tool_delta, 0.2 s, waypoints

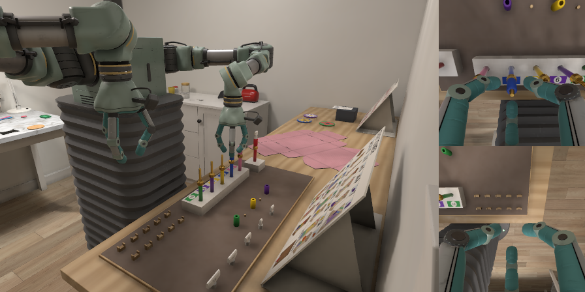R -196 216 540, 1 100 -1, -89 0 -46, 35, tips 0 -26 146, 22 13 146, -23 13 146. L 41 336 856, -1 100 -2, -4 -2 -100, 39, tips 0 28 147, 23 -14 147, -24 -14 147. Base. Camera 1274, 0 35 94, 100 0 0

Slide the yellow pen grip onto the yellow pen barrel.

R500500500501499499499t500500500i500500500m500500500 L511520480500500500501t500500500i500500500m500500500 B500499500
